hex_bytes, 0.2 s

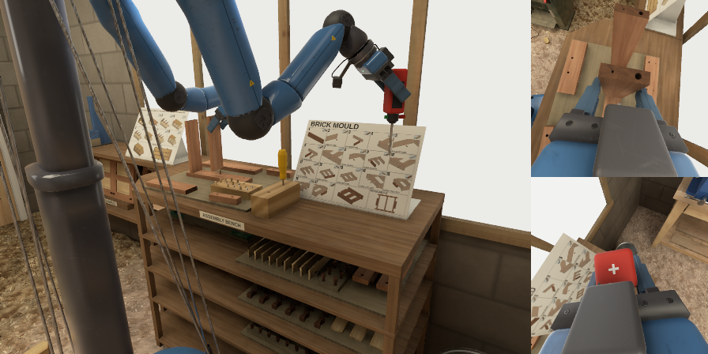R 332 70 882, 70 71 2, 4 0 -100, 46. L -209 218 1410, -60 71 38, 54 0 84, 63. Base. Camera 455, -1 30 95, 100 3 0

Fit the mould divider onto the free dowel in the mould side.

8008008008008008009C87F58048098008008006E3800800800
